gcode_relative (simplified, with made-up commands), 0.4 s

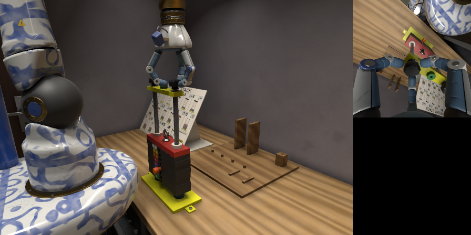R 344 -14 345, 0 0 -100, -11 99 0, 37, tips 0 -27 132, 23 13 133, -23 13 132. Base. Camera 31 -518 431, 51 81 -28, 84 -54 -3

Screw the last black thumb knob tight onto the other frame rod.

G91 G1 X0.0 Y0.0 Z0.0 A0.0 B0.0 C-1.5 S27.5
M100 (thumb) 0.0 4.9 1.0
M100 (index) -5.0 -2.5 0.5
M100 (middle) 3.5 -1.3 1.2
